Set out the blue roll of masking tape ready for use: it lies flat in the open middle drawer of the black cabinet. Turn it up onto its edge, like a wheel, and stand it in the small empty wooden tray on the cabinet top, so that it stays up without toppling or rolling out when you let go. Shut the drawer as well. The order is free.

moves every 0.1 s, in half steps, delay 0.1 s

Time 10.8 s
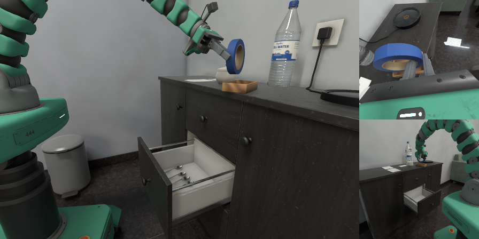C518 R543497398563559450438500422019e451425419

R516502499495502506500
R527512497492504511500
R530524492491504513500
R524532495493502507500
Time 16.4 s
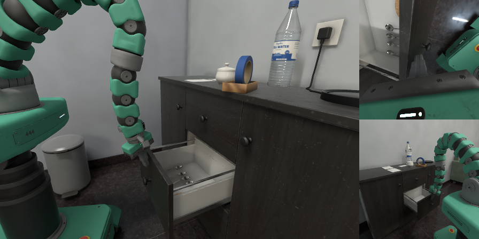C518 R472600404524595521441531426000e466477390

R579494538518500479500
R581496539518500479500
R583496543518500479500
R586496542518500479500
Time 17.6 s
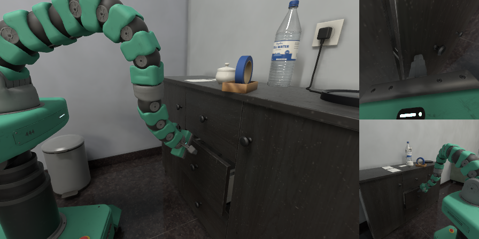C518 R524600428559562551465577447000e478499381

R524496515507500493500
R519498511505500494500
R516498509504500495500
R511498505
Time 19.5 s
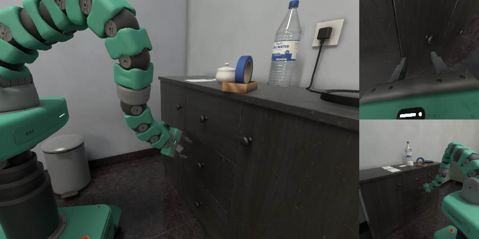C518 R510593422562558553468580450060e471497366

R497498500
hold
hold
hold
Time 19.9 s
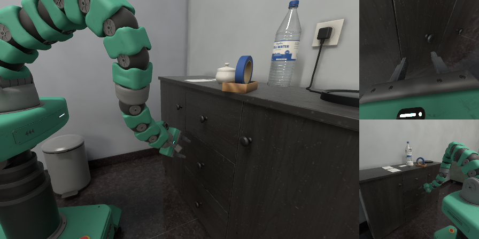C518 R510593422562558553468580450060e471497366

hold
hold
hold
hold
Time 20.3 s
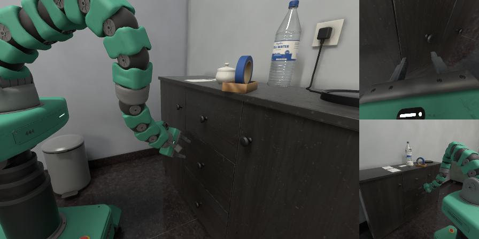C518 R510593422562558553468580450060e471497366

done
